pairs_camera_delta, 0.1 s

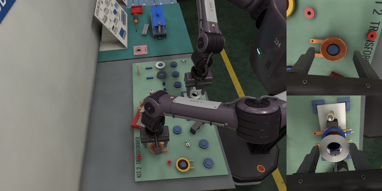R 244 -13 950, 9 61 79, 99 -9 -4, 57. L 52 212 870, 9 61 79, -100 8 4, 73. Base. Camera 1659, -9 -61 -79

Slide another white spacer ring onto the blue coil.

R: position x=+1 y=-2 z=+1 grip=-9 | L: position x=+1 y=-2 z=+0
